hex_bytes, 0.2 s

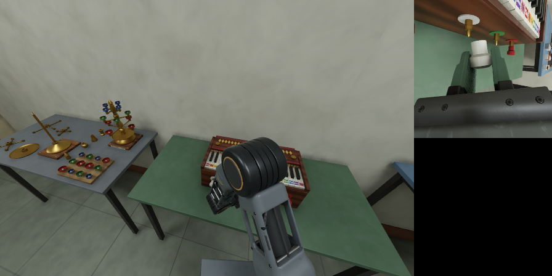R 175 640 400, 71 49 50, 55 -84 3, 25. Base. Camera 792, 0 62 79, 100 0 0

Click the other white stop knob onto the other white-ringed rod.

6926FD9307B77D39A0FFF800800800
